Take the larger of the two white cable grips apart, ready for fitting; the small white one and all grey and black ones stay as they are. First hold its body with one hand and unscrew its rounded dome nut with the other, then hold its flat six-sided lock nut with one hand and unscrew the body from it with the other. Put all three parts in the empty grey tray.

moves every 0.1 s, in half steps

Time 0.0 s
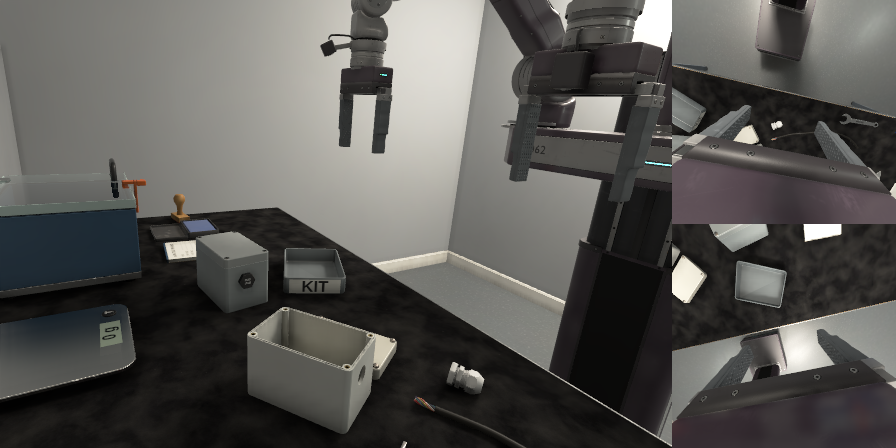C516 R513518452500600500449500586110e568420464 L568518365500600500551500414110e620417382

R502498500 L502498500500500500495
L496506498500506500500
L486520493498516502482
L469540486494532502500
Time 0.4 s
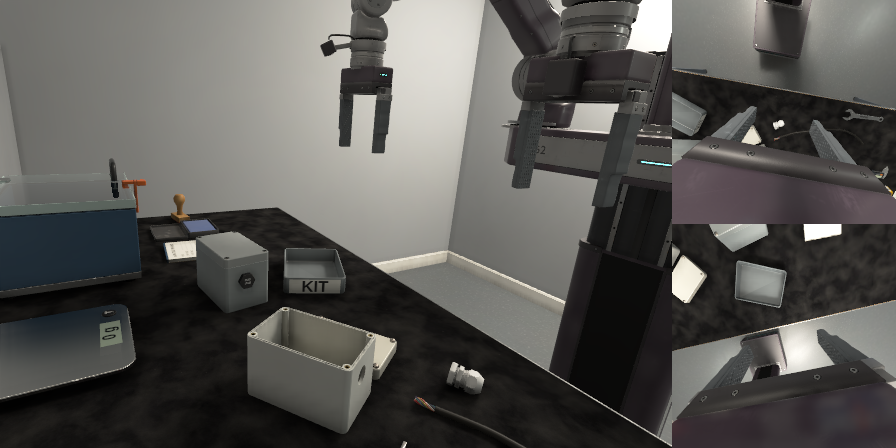C516 R513518452500600500449500586110e568420464 L566521364500600499544499410092e619418381

L451562481492548501487
L437580478490558501500
L433588476490564503487
L435592476490564503500
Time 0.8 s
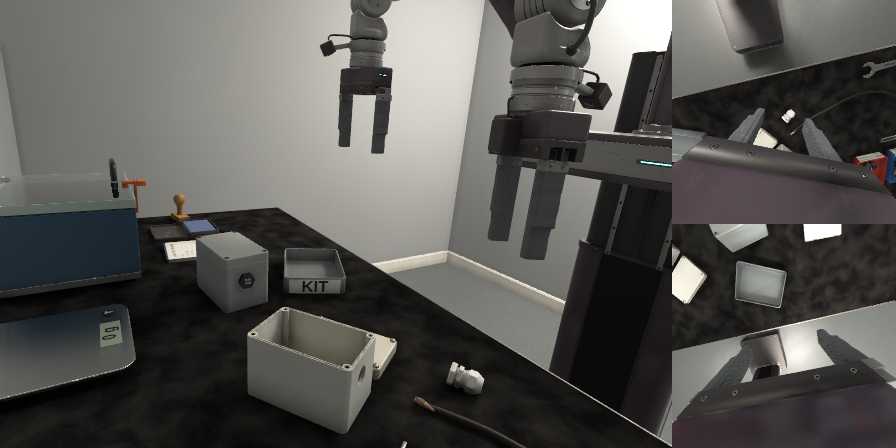C516 R513518452500600500449500586110e568420464 L553538360498600493503493400066e606430379

L439594476488562501490
L443594478488558501500
L445590478490554501496
L455576483492544501500
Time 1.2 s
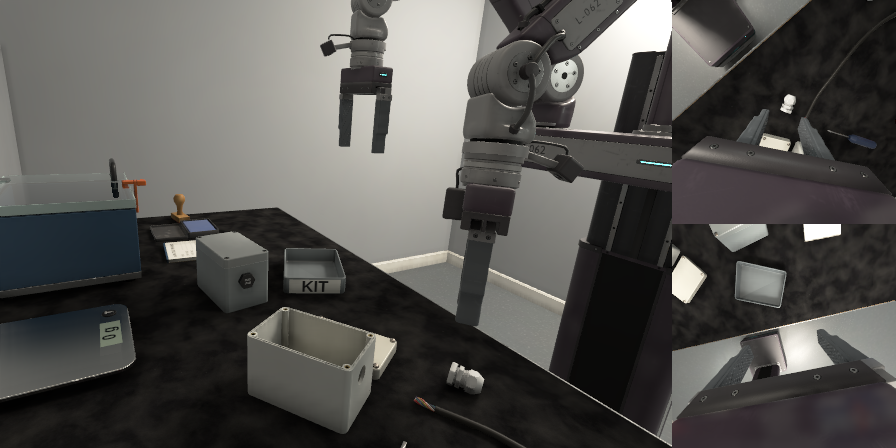C516 R513518452500600500449500586110e568420465 L541558355495599488463487408052e595450377

L469554488494530502500
L484528493496516504500
hold
L500500500500502502500
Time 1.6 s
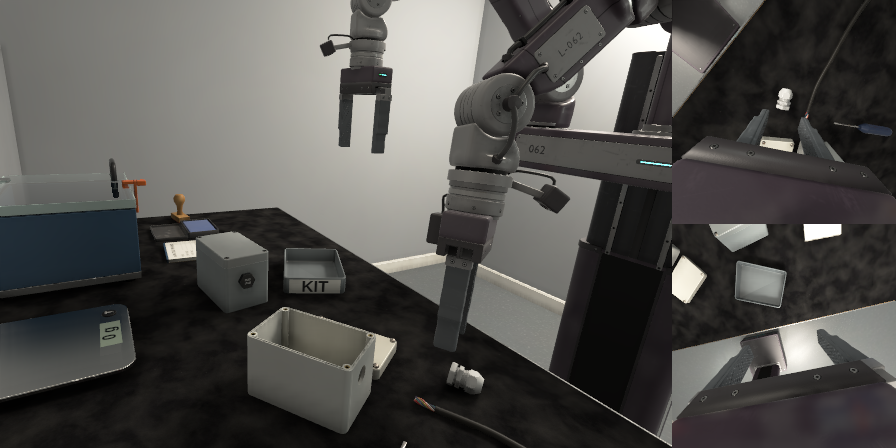C516 R513518452500600500449500586110e568420465 L538564354493599486454484413052e592458376

hold
hold
hold
hold
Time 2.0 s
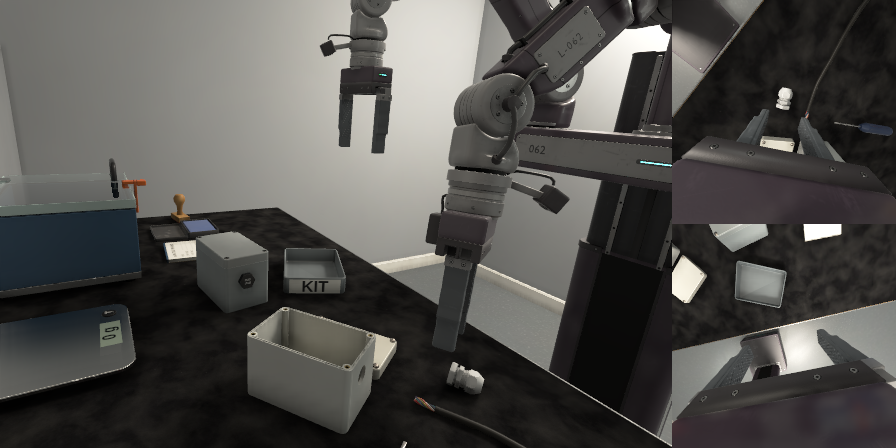C516 R513518452500600500449500586110e568420464 L537564354493599486453484413052e592458376

L504498500
L506496498
hold
hold
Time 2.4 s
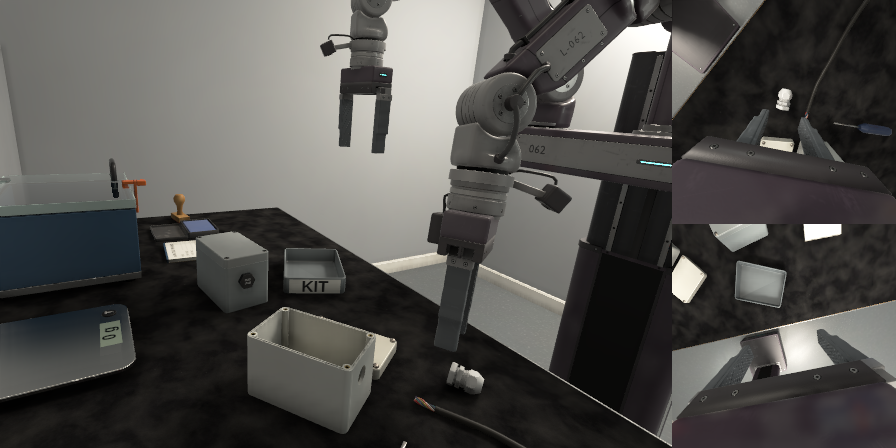C516 R513518452500600500449500586110e568420465 L538564354492599486453484413052e592458376

hold
L502508500500500500497
L502520498
L504534498
L502542496500500500491
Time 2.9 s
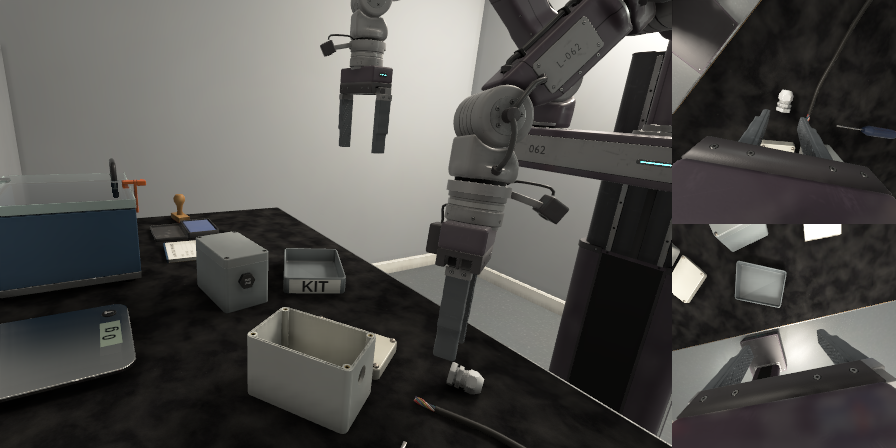C516 R513518452500600500449500586110e568420465 L538568353493599486453485413049e592461376

L502542496
L502536496
L502524498
L502514498
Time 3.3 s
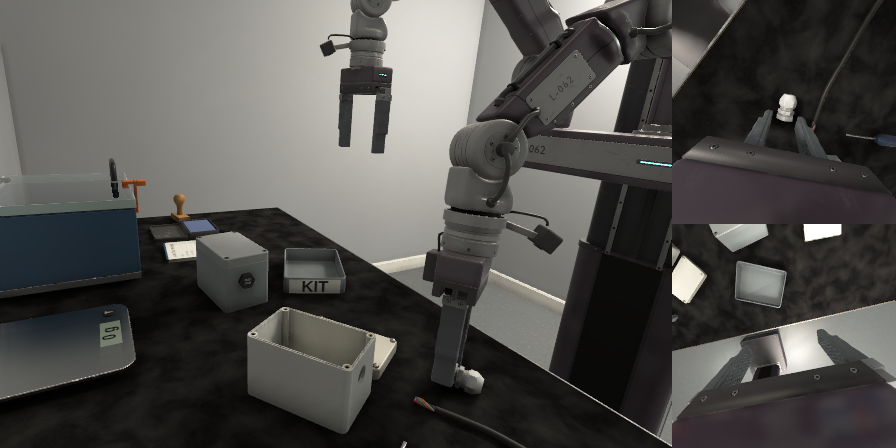C516 R513518452500600500449500586110e568420465 L538576353493599486453485413040e591468375

hold
hold
L502498500500500502460
hold
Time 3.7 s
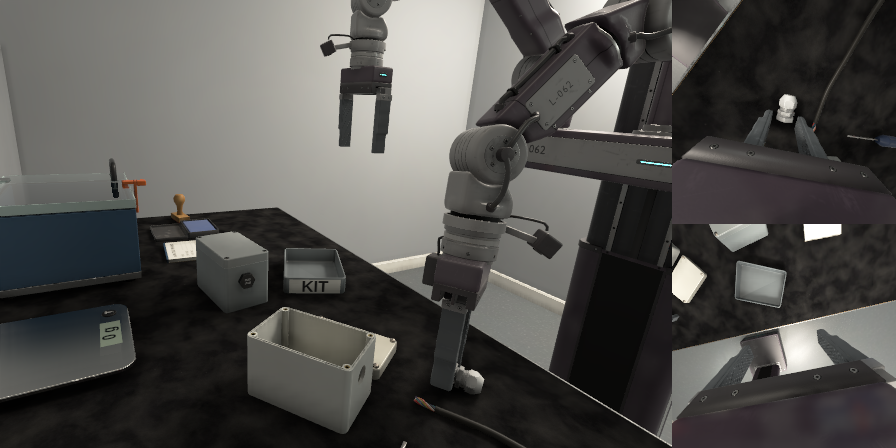C516 R513518452500600500449500586110e568420465 L538577353493599486453484413035e591469375

L502498500500500500500
hold
L502496500
L504490500
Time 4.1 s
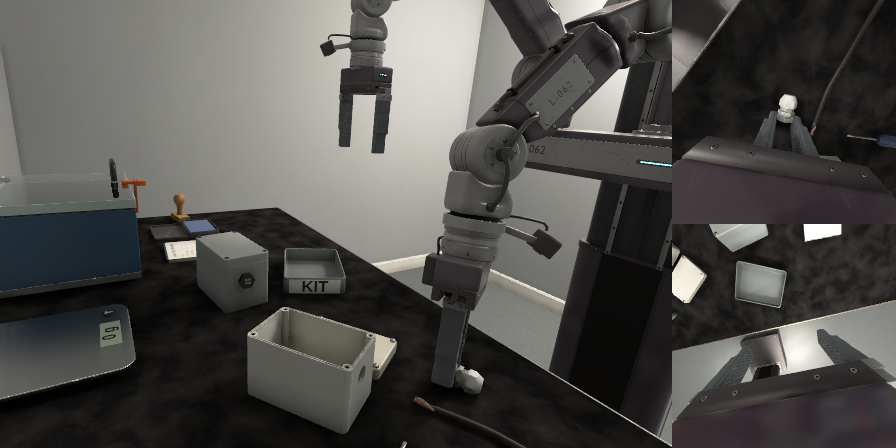C516 R513518452500600500449500586110e568420465 L537576353493599486453484413025e591469375

L504478500
L504464502
L504456502
L504460502
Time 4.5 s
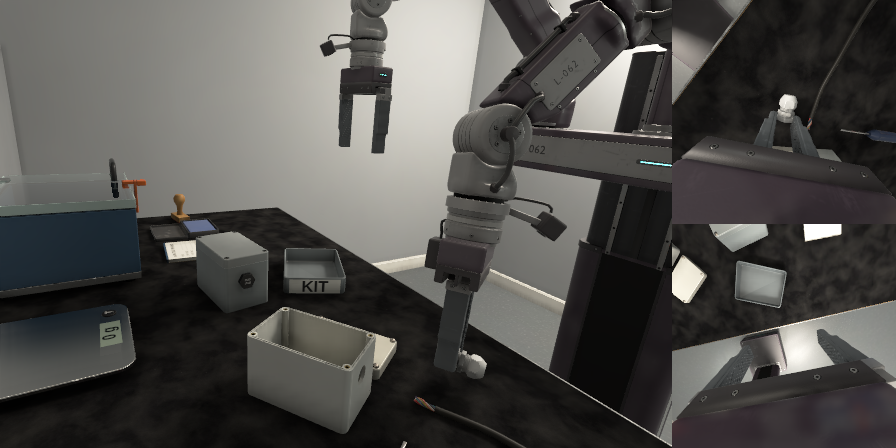C516 R513518452500600500449500586110e568420465 L538570353492599486453484413025e591463375

L504472500
L502486500
hold
L502498500
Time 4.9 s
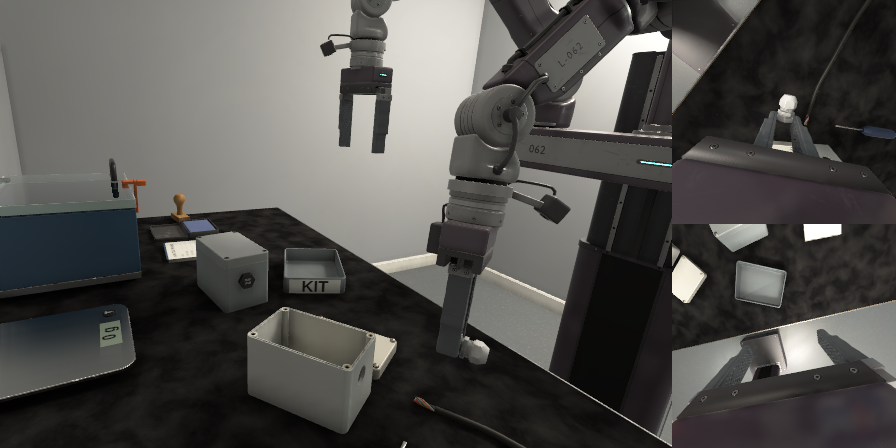C516 R513518452500600500449500586110e568420464 L538566353493599486453484413025e592460376

hold
R504498498500502500500
R506500494496514496500 L500496506504494500500
R507504490493530490494 L497494512508486501500
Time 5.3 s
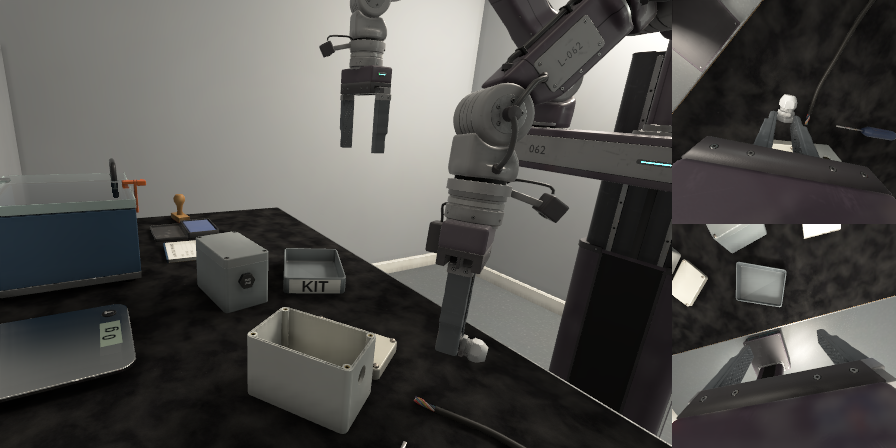C516 R513519451503600498456503590110e567420465 L537566354493599488456486411025e592460376

R509512485489554481500 L493492520516476501500
R512516477486576473489 L488490529522466503500
R514518471484588467500 L484488535526462504500
R514518469486592463496 L484486535528460502500
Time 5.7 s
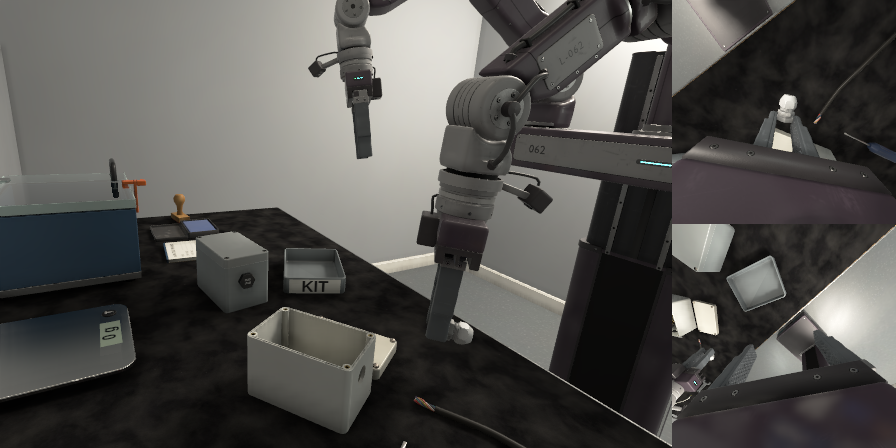C516 R515522446518597482512516598095e561426466 L534564360493600502479500402025e592462374

R514516469489594459500 L484484535528458500500
R512516469491594457495 L484486537528458500500
R512516469495592454500 L484486537528458500500
R512514469497590450496 L484488537528458500500
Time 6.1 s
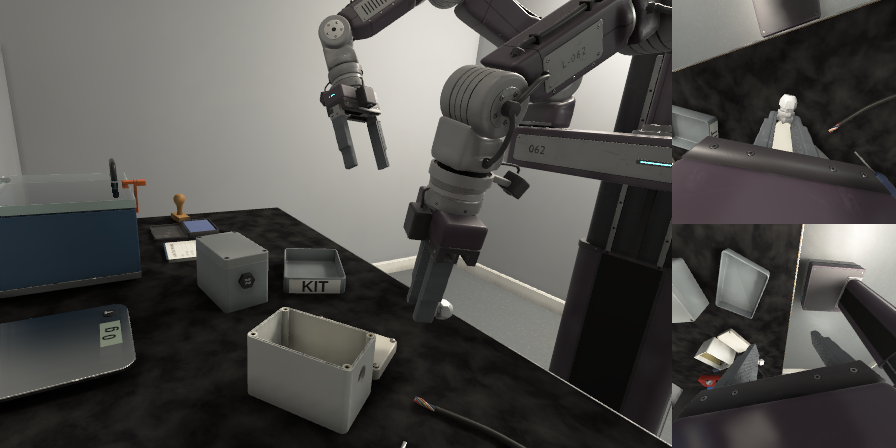C516 R517526440530587461575504566086e554434470 L530561368490598519510520403025e592466373

R510514469497590448500 L484488535530458500500
R508514470499588446495 L484490535530458500500
R508514470500586442500 L482488535528458500500
R508514468500584440496 L482488535528460498500
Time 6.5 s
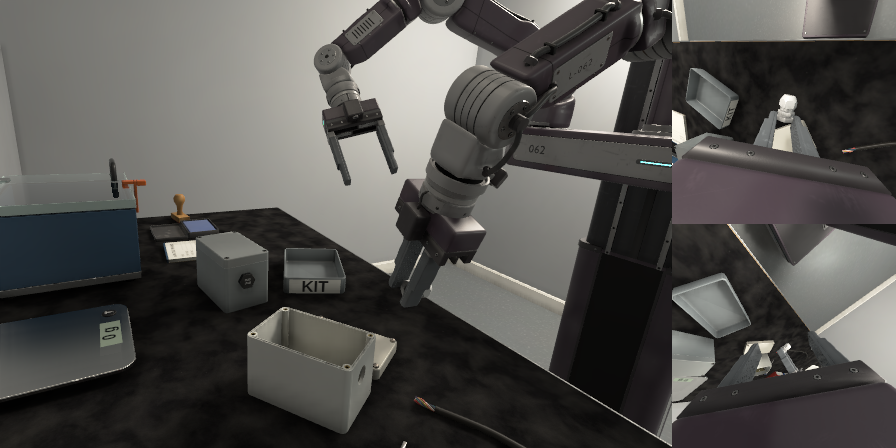C516 R518529433532574441594467509077e549441474 L526559376483592535539539417025e592468371

R508514470502582438500 L482490535530460498500
R506514472502580436495 L482492535530460498500
R504514472502580434500 L482492533530460498500
R504514472500578432496 L482492533532460498500
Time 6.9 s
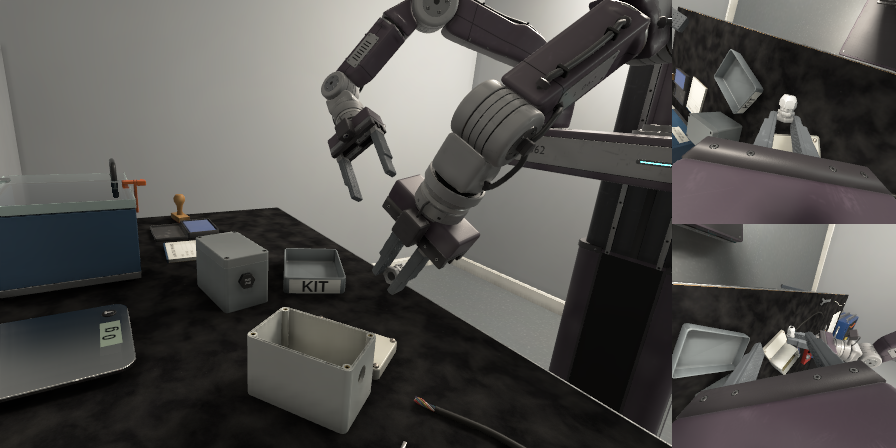C516 R519533427524561425558429461068e547445477 L521558383473584548562553442025e592470370

R504514472500576430500 L480494533532460498500
R504514472499574428495 L480494533532460496500
R502514474497572428500 L480494533530462496500
R502514474497572428496 L480494533530462498500
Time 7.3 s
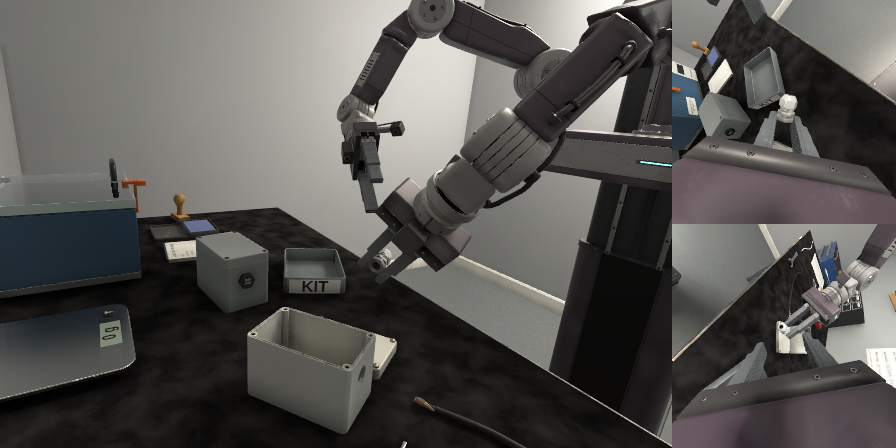C516 R518536422510550414488415449059e546447478 L516557390460573556576561475025e592470369

R502516476495572426500 L480494531530464498500
R502516476493570425495 L482494527530466498500
R502516476489570425500 L489496519524474498500
R500516476489568427496 L493496512516484499500
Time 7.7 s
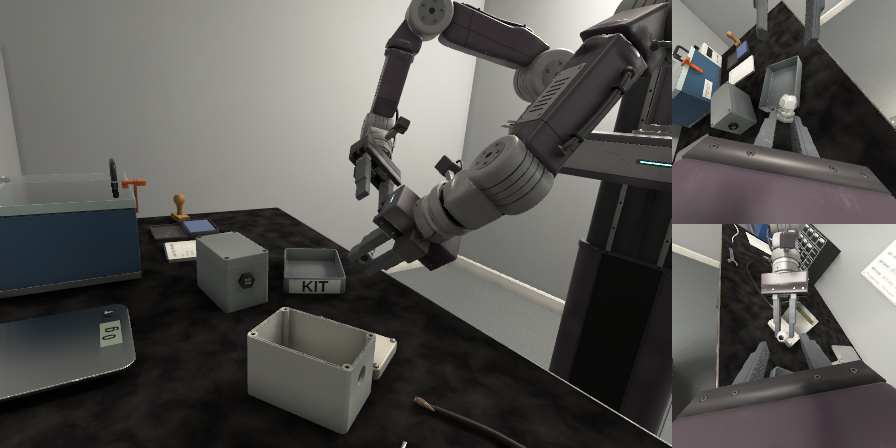C516 R518540417490545411424438478050e545449477 L512557395449563559579561504025e592471370

R500520474488564433500 L498498506508492501500
R498524472488556441493
R496528468491538459500
R492530465495522478497
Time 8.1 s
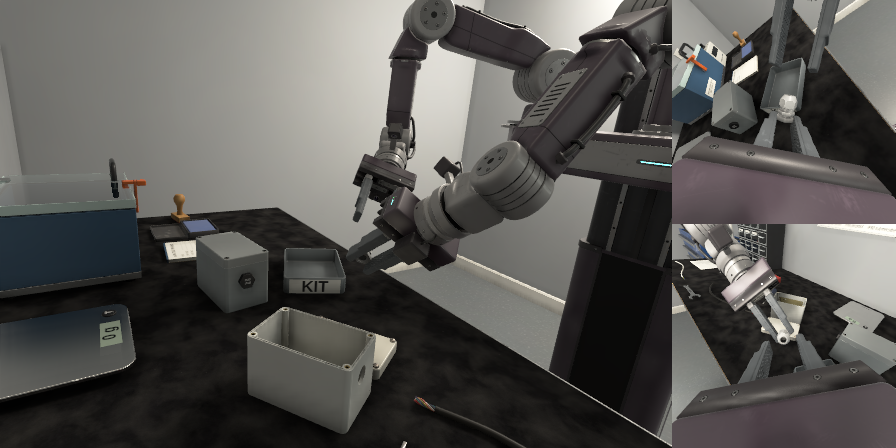C516 R517546410476544414405471511040e544452471 L512557396447561559579561507025e592471371

R494526470499510490500
R495516478
R499506488
hold
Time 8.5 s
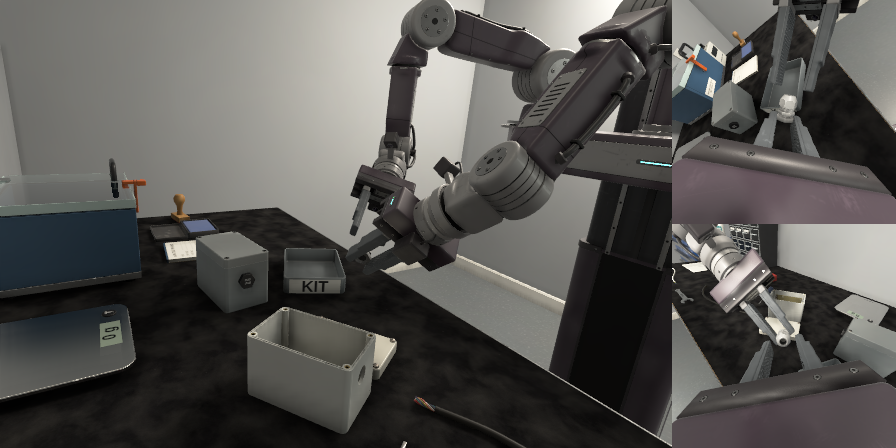C516 R516550406475545414405474514040e543456466 L512557396447561559579561507025e592471371

hold
hold
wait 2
R504496500
hold
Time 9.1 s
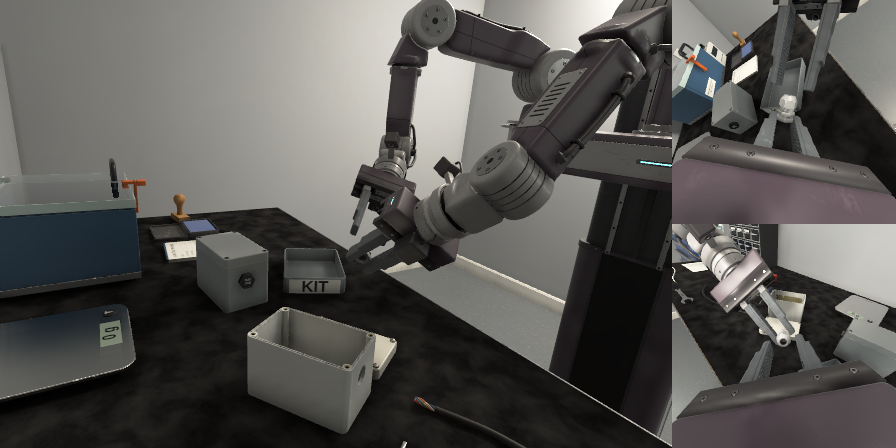C516 R516549406475545414405474514040e543456466 L512557396447561559579561507025e592471371

hold
hold
R501502492
R499506486500500500495
R497510480500502500500
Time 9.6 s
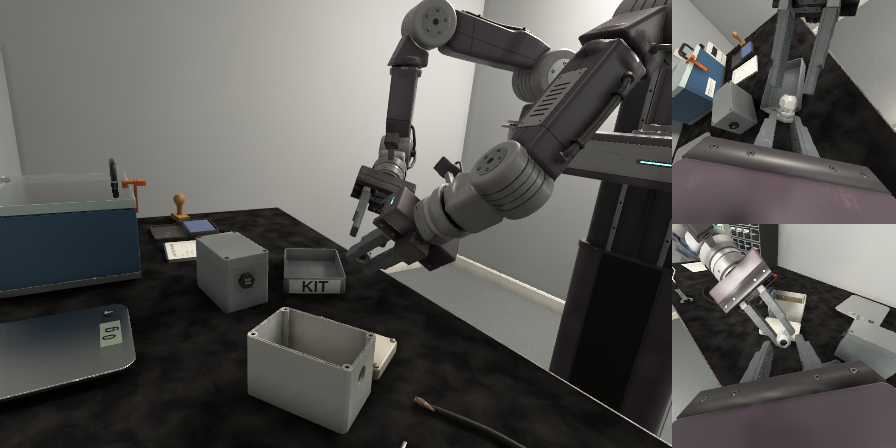C516 R516550405475545414405474514040e543456465 L512557396447561559579561507025e592471371

R496510476500502498494
R498510476500502498500
R499506484
R501502492
